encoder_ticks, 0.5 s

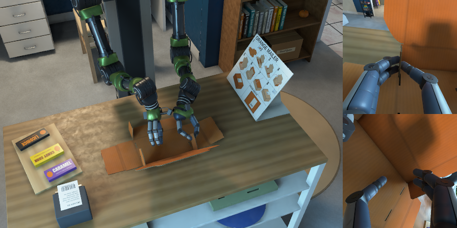R joints -14 24 94 10 -104 42, 696 -89 69, 73 -10 -67, 57 -46 68, 56, tips 0 -38 146, 12 36 147, -12 36 147. L joints -12 9 95 42 -45 65, 712 57 57, 90 1 -44, 1 -100 0, 0, tips 0 7 144, 12 -7 146, -12 -7 146. Torso joints 527. Base. Camera 1705 -360 1241, -68 22 -70, 33 94 -2
1889,2319,3121,2158,869,2521,56,0,-38,146,12,36,147,-12,36,147,1906,2156,3134,2521,1531,2785,0,0,7,144,12,-7,146,-12,-7,146,527,0,0,2048

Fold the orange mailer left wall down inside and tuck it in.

1913,2329,3145,1862,787,1752,38,0,-30,145,12,29,146,-12,30,146,1906,2156,3127,2519,1529,2787,0,0,-19,128,12,15,135,-12,14,135,527,0,0,2048
